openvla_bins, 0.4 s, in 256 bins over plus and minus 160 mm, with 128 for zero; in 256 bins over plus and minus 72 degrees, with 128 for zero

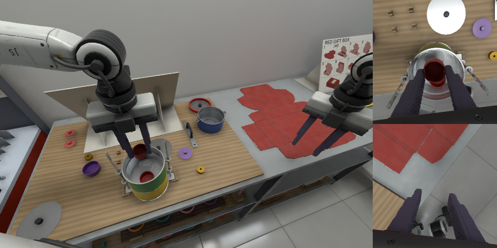R 380 70 482, 0 71 71, 71 50 -50, 49. L -130 74 423, 0 70 71, 96 -21 20, 38. Base. Head 13 45. Camera 531, 0 -71 -71

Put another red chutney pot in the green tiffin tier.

128 128 128 128 128 128 98 127 133 134 128 128 128 64 128 128 128 128 128
